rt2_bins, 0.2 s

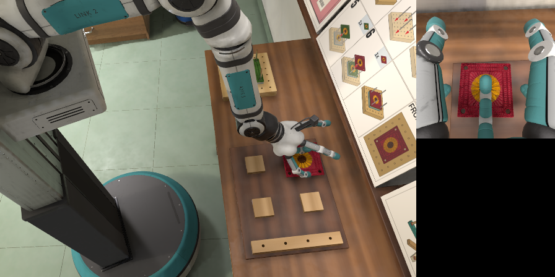R 644 -242 882, 67 -23 -70, -73 -37 -57, 97, tips 0 -93 146, 86 -28 147, 42 58 146, 3 -4 135, -68 -22 146. Camera 242 -611 1755, 14 51 -85, 93 -37 -6

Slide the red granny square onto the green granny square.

0 129 128 120 128 128 128 98 128 128 128 128 128 128 128 128 128 128 128 128 128 128 128
